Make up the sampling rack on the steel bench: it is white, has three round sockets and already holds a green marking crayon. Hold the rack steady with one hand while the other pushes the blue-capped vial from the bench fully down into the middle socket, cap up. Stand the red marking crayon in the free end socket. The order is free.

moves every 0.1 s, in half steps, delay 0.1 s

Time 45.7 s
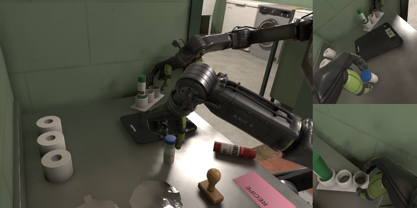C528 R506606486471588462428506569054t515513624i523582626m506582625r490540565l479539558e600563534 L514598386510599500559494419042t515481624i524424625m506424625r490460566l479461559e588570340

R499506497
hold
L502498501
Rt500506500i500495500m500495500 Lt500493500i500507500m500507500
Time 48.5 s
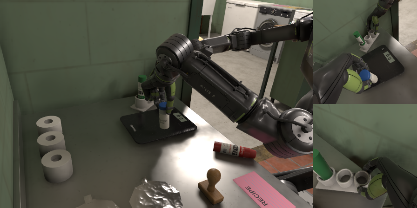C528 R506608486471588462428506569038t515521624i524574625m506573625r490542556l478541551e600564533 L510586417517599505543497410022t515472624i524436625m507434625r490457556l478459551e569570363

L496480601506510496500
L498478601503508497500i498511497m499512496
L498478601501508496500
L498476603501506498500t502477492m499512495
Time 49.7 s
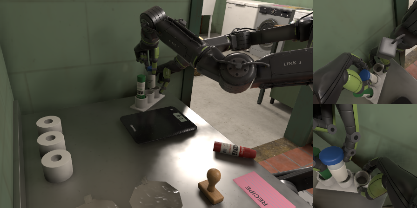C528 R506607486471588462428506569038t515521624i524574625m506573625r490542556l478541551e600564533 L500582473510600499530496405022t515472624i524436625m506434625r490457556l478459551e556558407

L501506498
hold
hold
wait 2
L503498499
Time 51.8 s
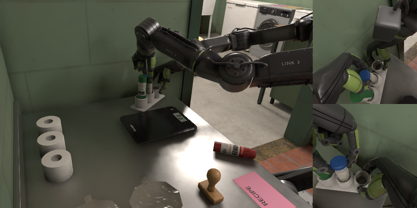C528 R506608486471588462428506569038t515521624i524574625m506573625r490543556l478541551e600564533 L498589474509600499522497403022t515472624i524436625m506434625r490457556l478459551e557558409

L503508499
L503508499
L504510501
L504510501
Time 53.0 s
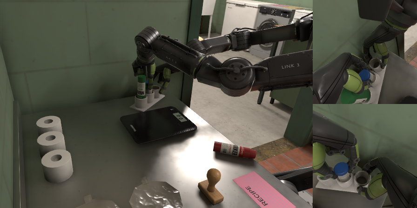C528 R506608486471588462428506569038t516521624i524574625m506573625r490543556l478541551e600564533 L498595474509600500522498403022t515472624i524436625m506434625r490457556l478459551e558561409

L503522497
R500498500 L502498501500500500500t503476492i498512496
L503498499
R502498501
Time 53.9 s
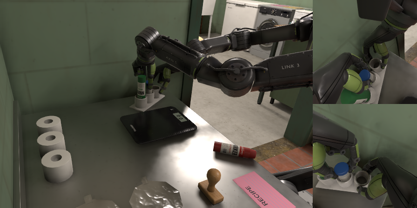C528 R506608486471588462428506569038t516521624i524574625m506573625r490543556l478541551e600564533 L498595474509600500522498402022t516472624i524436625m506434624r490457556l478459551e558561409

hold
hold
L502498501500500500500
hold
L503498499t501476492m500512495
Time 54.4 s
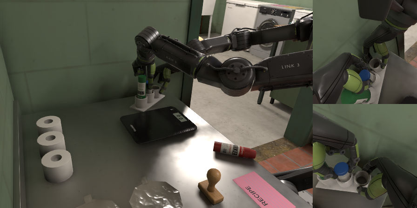C528 R506608486471588462428506569038t516521624i524574625m506573625r490543556l478541551e600564533 L498595474509600500522498402022t516472624i524436625m506434624r490457556l478459551e558561409

hold
L502498501
hold
hold
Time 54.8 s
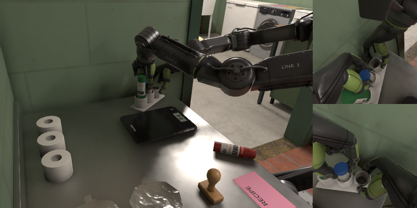C528 R506608486471588462428506569038t516521624i524574625m506573625r490543556l478541551e600564533 L498595474509600500522498402022t516472624i524436625m506434624r490457556l478459551e558561409

hold
Rt502520495i499491498m500490497 Lt501483495i499509497m500509497
Rt500506499i500497499m500497499 Lt500495499i500503499m500503499
Rt500499500i500501500m500501500 Lt500501500i500499500m500499500
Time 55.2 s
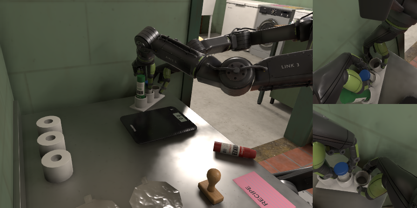C528 R506608486471588462428506569039t516520624i524575625m506573625r490543556l478541551e600564533 L498595474509600500522498402023t516473624i524436625m506434625r490457556l478459551e558561409

Rt500497500i500503500m500503500 Lt500503500i499496500m500497500
Rt500494500i500505500m500505500 Lt500505500i500493500m500495500
Rt500492500i500508500m500508500r500499504l501498503 Lt500507500i500490500m500492500r500501502l501502503
Rt500494500i500504500m500505500l500498505 Lt500505500i500494500m500496500r500502506l500502505
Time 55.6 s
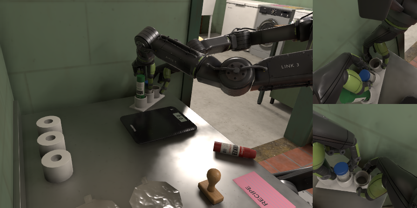C528 R506608486471588462428506569051t516514624i524581625m506579625r490542557l478541552e600564533 L498595474509600500522498402035t515478624i524429625m506428625r490457556l479459552e558561409

Rt500498500i500501500r500498507l500499504 Lr500501504
R504492501l500500502 L504490499r500501507
R509470510r500499505l501500502 L503468499r500501505l501500502
R517444517r500500502 L505446493501500498500r500502503
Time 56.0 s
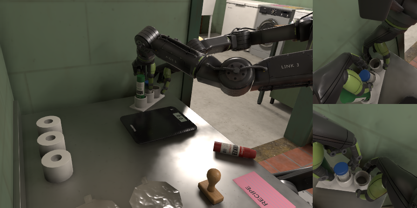C528 R506605487471588462428506569054t516512624i524582625m506581625r490540564l478540556e600563535 L498593474509600500522498402040t515481624i524426625m506426625r490459564l478461556e557560409

R530424517r500500502l500500502 L516438478508506496500r500500502l501500502
R543418509l500500502 L529446461514510496500r500500501l500500502
R560430487503500499500 L538468446520514497500
R573446475 L545486433525518496500
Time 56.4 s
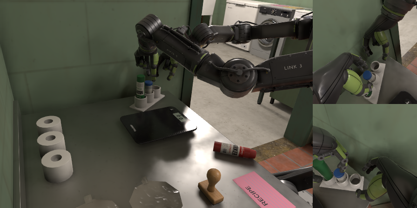C528 R515590488470588462428505569054t516512624i524582625m506581625r490540566l478539559e602556542 L503582467511599508515507401040t515481624i524426625m506426625r490460566l478461559e557563400

R572454494l501500501 L553500423526520499500
R564454523 L557504416527520503500t500503500i500497500m500497500
R553464529 L561506411525520509500
R539474520498500499500 L562506409523520514500t500505500i500495500m500494500
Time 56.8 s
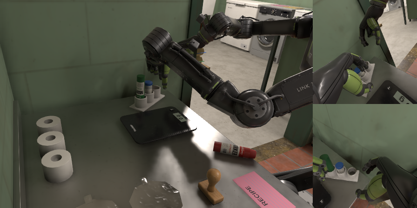C528 R529581490471588463428505569054t516512624i524582625m506581625r490540566l479539559e607553550 L514583449511596525500526403044t515483624i524424625m506424625r490460566l478461559e565576381

R522486510 L562506408520518522500
L560504409516514527500t500503500i500497500
L558504414513512530500
L557504423508508532500
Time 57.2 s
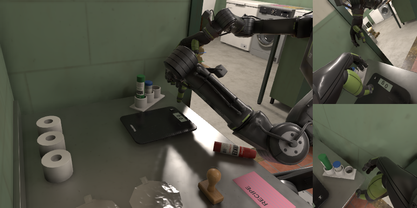C528 R531579491471588462428506569054t516512624i524582625m506581625r490540566l479539559e608552552 L526584430495593537484536408051t515486624i524420625m506420625r490460566l478461559e579585362

L556502433504506531500
L555502439500504530500
L555504445497502527500
L555504452495502526500
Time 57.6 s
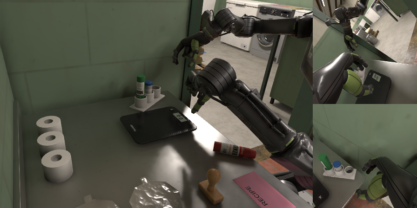C528 R531579491471588462428506569054t516512624i524582625m506581625r490540566l479539559e608552552 L537585416475589538474532409052t515486624i524420625m506420625r490460566l478461559e596588347

L558506455492502523500
L560506457490500522500
L563508459491500520500
L565510459489500519500
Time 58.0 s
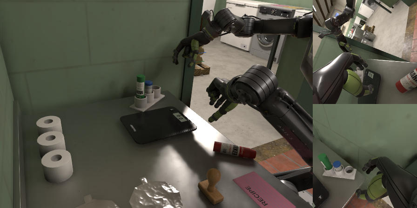C528 R531579491471588462428506569054t516512624i524582625m506581625r490540566l479539559e608552552 L549587406460585533469522407052t515486624i524420625m506420625r490460566l478461559e612591341

L570514459487498519500
L574518458484496520500
L578528460483496519500
L574536465483496517500
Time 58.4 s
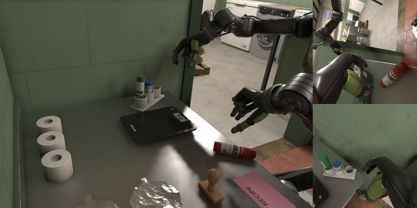C528 R531579491471588462428506569054t516512624i524582625m506581625r490540566l479539559e608552552 L564591396446581523470507405052t515486624i524420625m506420625r490460566l478461559e634596342

L555538475488498511500
L530534487492500504500
L510520495497500501500
hold
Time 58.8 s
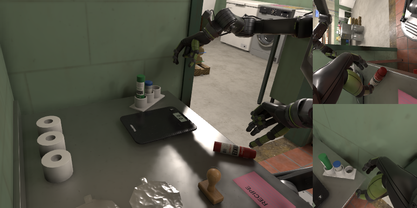C528 R532579491471588462428506569054t516512624i524582625m506581625r490540566l479539559e608552552 L571598392441579518470500405052t515486624i524420625m506420625r490460566l478461559e648599347

hold
L501498503
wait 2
L501498504
R499500502
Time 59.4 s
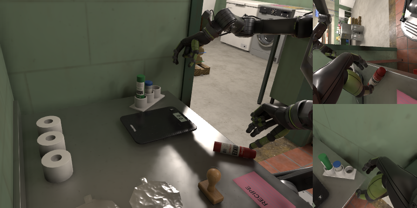C528 R531579491471588462428506569054t516512624i524582625m506581625r490540566l479539559e608552552 L571598392441579518471500404052t515486624i524420625m506420625r490460566l478461559e649599348

hold
L499498502
hold
Lt500498500i500501500m500501500
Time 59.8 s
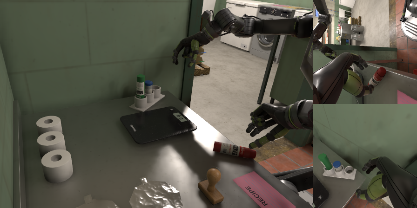C528 R531579491471588462428506569054t516512624i524582625m506581625r490540566l479539559e608552552 L571598393441579518471500404052t515486624i524420625m506420625r490460566l478461559e648599348

L499508502t500496500i500502500
L497520501t500491500i500504500m500503500r500500498l501500499
L497532501t500497500i500501500m500501500r500500499l501500501
L497540501t500491499i500505500m500505500r500500498l500500499e519512524
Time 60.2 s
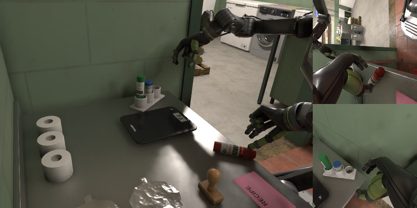C528 R531579491471588462428506569054t516512624i524582625m506581625r490540566l479539559e608552552 L570601393441579518471500404044t515481624i524423625m506422625r490460565l479461559e650600349

L500540500t499500500i500501500m500501500r500500501l500500501
L502532501t500496500i500503500m500502500r500499500l500500499
L502518501t500505500i500499500r500500501l500500501
L501506503t500504500i500499500r500500501
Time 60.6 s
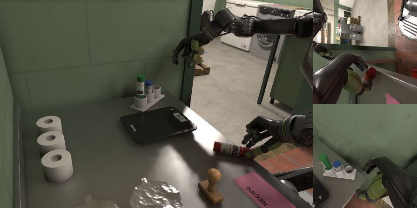C528 R531579491471588462428506569054t516512624i524582625m506581625r490540566l479539559e608552552 L570610393441579518471500404038t515477624i524425625m506424625r490459565l479461559e654602353

Li500499500
Lt500500501i500501500
Lt500489500i500512500m500511500
Lt500488500
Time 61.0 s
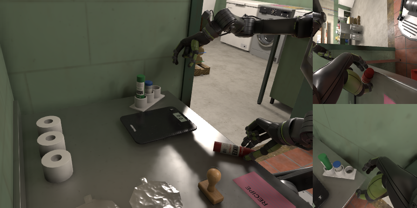C528 R531579491471588462428506569054t516512624i524582625m506581625r490540566l479539559e608552552 L570610393441579518471500404041t515481624i524425625m506425625r490460566l478461560e654602353

Lt500493500i500508500m500508500
Lt501493498i499503499m500502499r500500499l501500499
Lt502481494i499508497m500506497r500500497l501500497
Lt503471489i498513495m499511495
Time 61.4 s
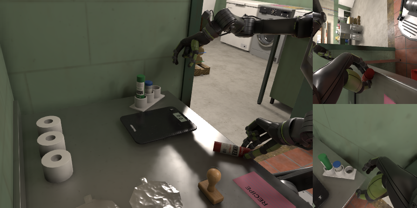C528 R531579491471588462428506569054t516512624i524582625m506581625r490540566l479539559e608552552 L570610393441579518471500404024t515473625i524434626m506434625r490460566l479461559e654602353

Lt503474490i498514495r500500497l501500497
Lt503473490i498517495m499513495r500500497
Li498517495r500500497l500500498
Lr500500497l500500498
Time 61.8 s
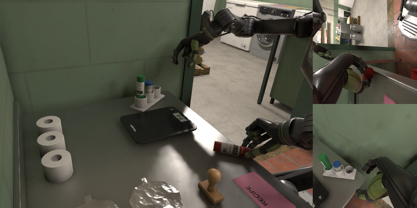C528 R531579491471588462428506569054t516512624i524582625m506581625r490540566l479539559e608552552 L570610393441579518471500404021t514470623i524433625m506435624r490460561l479461555e654602353

Lt504475491i497515495m500511496r500500497l500500498
L499482502t504477492i498514496m500510496l500499498
L494460504503498497500t503479493i498513496m500509497r500499498l500499498
L487444508506494494500
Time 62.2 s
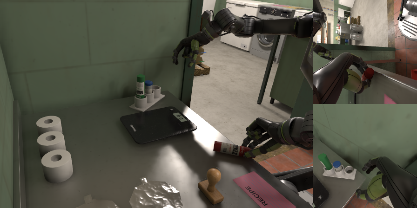C528 R531579491471588462428506569054t516512624i524582625m506581625r490540566l479539559e608552552 L570608393442579518471500404021t514470624i524434625m506435624r490460558l479460553e651601352

L480440514510492489500t503480494m500508497l500499499
L474444520514490484500t503481494i498512496r499499499l500499499
L469450523517486481500l500499499
L465456526518484479500t503482494r500499499
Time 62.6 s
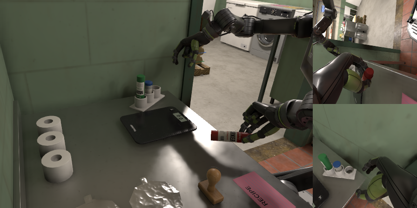C528 R531579491471588462428506569054t516512624i524582625m506581625r490540566l479539559e608552552 L566597396447582521476509403021t514470624i524434625m506435625r490459557l478459552e641600347

L463460532519484477500
L461464533519482477500
L459466537519482475500t503480494r499499499
L461470539519482475500
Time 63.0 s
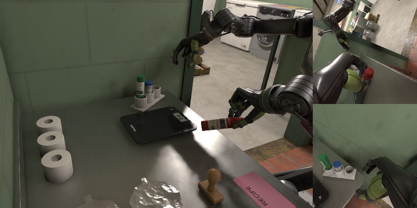C528 R531579491471588462428506569054t516512624i524582625m506581625r490540566l479539559e608552552 L559589402459587527491525404021t515470624i524433625m507435625r490458556l478459551e627597344

L460474541520480473500e444496508
L459476543518480472500e443496512
L461476545516480472500
L461478550516480472500
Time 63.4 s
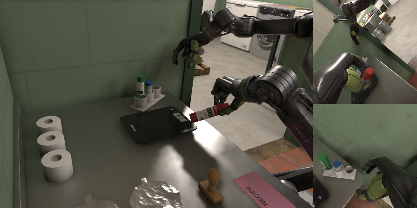C528 R531580491471588462428506569054t516512624i524582625m506581625r490540566l479539559e608552552 L549583412476590535514539409021t515470624i524433625m507435625r489458556l478458551e610595345

L462480552516480472500
L462482554514482471500
L463482557513482470500
L464484559513480469500
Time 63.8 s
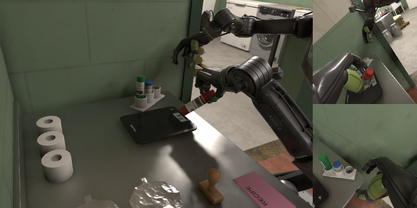C528 R531579491471588462428506569054t516512624i524582625m506581625r490540566l479539559e608552552 L541579424491590542535543417021t515470624i524433625m507435625r489458556l478458551e598592350

L465486564513480469500
L464488566511480470500
L467488565511480470500e452502557
L466488566511480470500
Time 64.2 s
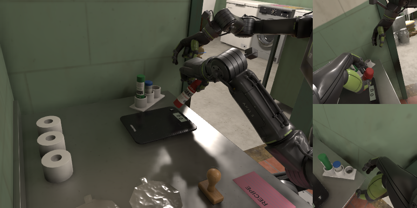C528 R531580491471588462428506569054t516512624i524582625m506581625r490540566l479539559e608552552 L533577438506587549556538427021t515470624i524433625m507435625r489457556l478458551e587592360

L467488569511480470500
L467488569510478472500
L468490567510476472500
L468490565511472474500
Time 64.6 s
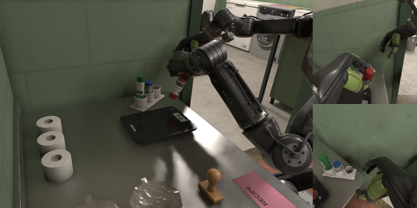C528 R531580491471588462428506569054t516512624i524582625m506581625r490540566l479539559e608552552 L526575453518580557574527439021t515470624i524433625m507435625r489457556l478458551e579592373

L469488563511472476500
L470488561510470478500
L469488557509468480500
L471488551510466482500
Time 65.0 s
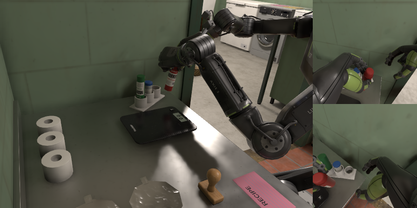C528 R531580491471588462428506569054t516512624i524582625m506581625r490540566l479539559e608552552 L519572467519572567589516458021t515470624i524433625m507435625r489457556l478458551e575592386

L473488546509464486500
L475488540508464490500
L477490536508464490500
L479492531507462492500
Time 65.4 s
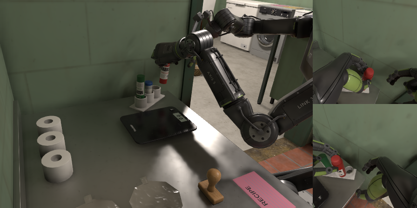C528 R531579491471588462428506569054t516512624i524582625m506581625r490540566l479539559e608552552 L512570477508566575598507483021t515470624i524433625m507435625r489457556l478458551e574592396

L480496527505462493500e497496533
L481502523504464495500e493490514
L483510519506464496500e493492508
L486520514505472498500e503502510
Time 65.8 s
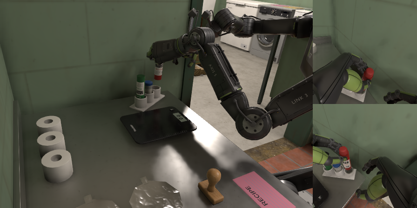C528 R531579491471588462428506569054t516512624i524582625m506581625r490540566l479539559e608552552 L506571483490563577599502511021t515470624i524433625m507435625r489457556l478458551e573591401

L493532508503482499500e508508503
L499528504503490499500e506506496
Le502502494
L503500499500498500500
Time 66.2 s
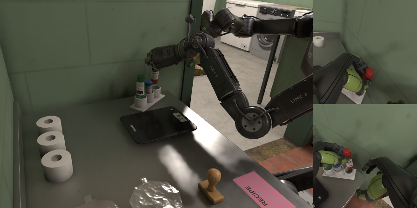C528 R531580491471588462428506569054t516512624i524582625m506581625r490540566l479539559e608552552 L504576484481561577597500524021t515470624i524433625m507435625r489457556l478458551e574592401

hold
hold
L503498499498502499500
L503502497494500498500
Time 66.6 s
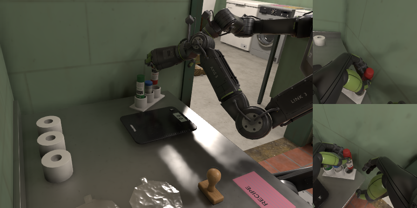C528 R531580491471588462428506569054t516512624i524582625m506581625r490540566l479539559e608552552 L504577484481562576597500524021t515470624i524433625m507435625r489457556l478458551e574592401

L504504495492500497500
L506504496492500497500
L505504498494500498500
L503502497496500499500
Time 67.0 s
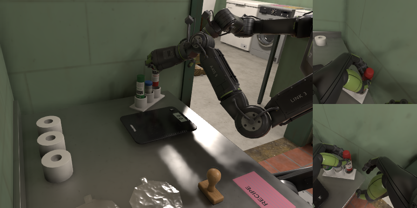C528 R531580491471588462428506569054t516512624i524582625m506581625r490540566l479539559e608552552 L505578484482565573597500524021t515470624i524433625m507435625r489457556l478458551e574591401

L503504499
L503508499
L503510499
L503510499
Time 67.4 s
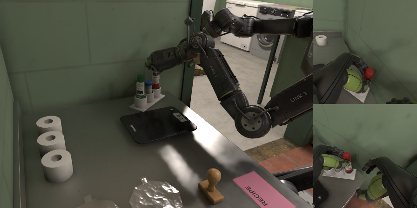C528 R531579491471588462428506569054t516512624i524582625m506581625r490540566l479539559e608552552 L505580483483567572597499524021t515470624i524433625m507435625r489457556l478458551e574592401

L503510499
L502510501
L502508501
L503508499
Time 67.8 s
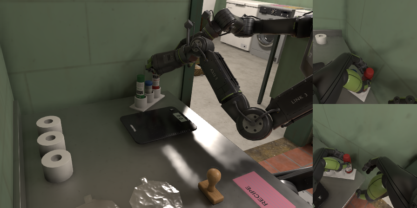C528 R531579491471588462428506569054t516512624i524582625m506581625r490540566l479539559e608552552 L505583483483567572597499524021t515470624i524433625m507435625r489457556l478458551e575593400

L503508499
L501508498
L500508500
L503510499
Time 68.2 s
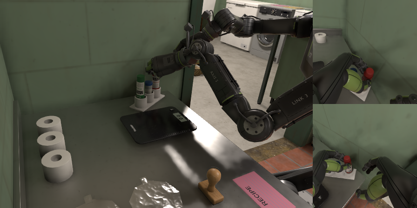C528 R531579491471588462428506569054t516512624i524582625m506581625r490540566l479539559e608552552 L505585483483567572597499524021t515470624i524433625m507435625r489457556l478458551e576594400

L503510499
L503508499
L503508499
L502508501
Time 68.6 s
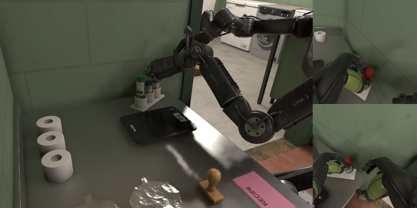C528 R531579491471588462428506569054t516512624i524582625m506581625r490540566l479539559e608552552 L505587483483567572597499524021t515470624i524433625m507435625r489457556l478458551e577595399

L500510500
L503510499
L503512499
L503516499498500499500
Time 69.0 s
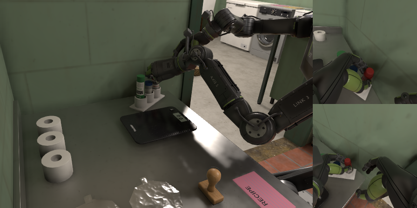C528 R531579491471588462428506569054t516512624i524582625m506581625r490540566l479539559e608552552 L505589483482566573597500524021t515470624i524433625m507435625r489457556l478458551e578596399

L500498500500500500500
hold
L502498501
L504498499498500499500
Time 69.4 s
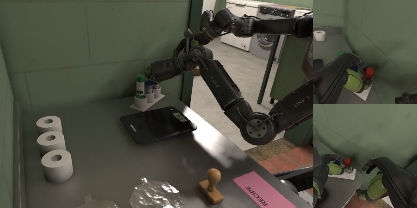C528 R531580491471588462428506569054t516512624i524582625m506581625r490540566l479539559e608552552 L505589483482566573597500524021t516470624i524433625m507435625r489457556l478458551e578596399

hold
hold
Lt502484495i498510497m499507497
Lt501494498i499504499m500503499
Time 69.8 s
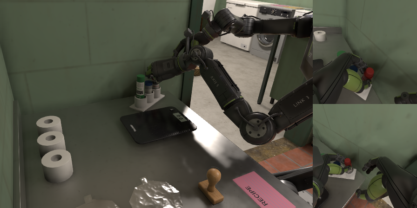C528 R531579491471588462428506569054t516512624i524582625m506581625r490540566l479539559e608552552 L505589483482567572597500524021t515470624i524433625m506435625r489457556l478458551e578596399

Lt500501500i500499500m500499500
Lt500503500i500497500m500497500
Lt500504500i500495500m500495500
Lt500508500i500493500m500492500r500502503l500501501
